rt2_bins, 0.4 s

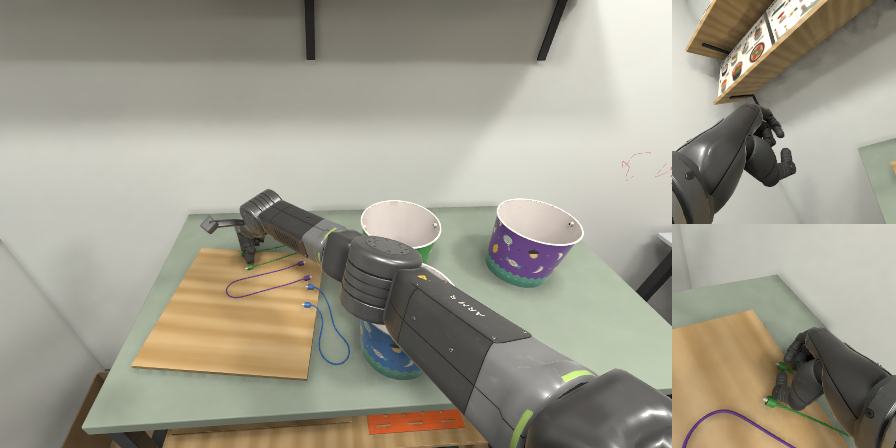R 722 -71 8, -1 12 -99, 100 4 0, 9, tips 18 30 106, 18 64 108, 6 44 74, -10 40 66, -22 39 60. L 548 270 284, 77 -20 -61, -62 0 -78, 9, tips 18 -30 106, 18 -64 107, 6 -43 74, -10 -40 66, -22 -39 60. Base. Camera 90 -32 568, 72 -33 -61, -40 -92 2

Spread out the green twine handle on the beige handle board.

0 127 128 123 128 129 128 231 128 128 128 128 128 128 128 128 128 128 128 128 128 128 128 128 128 128 128 128 128 232 128 128 128 128 128 128 128 128 128 128 128 128 128 128 128 128 128 128
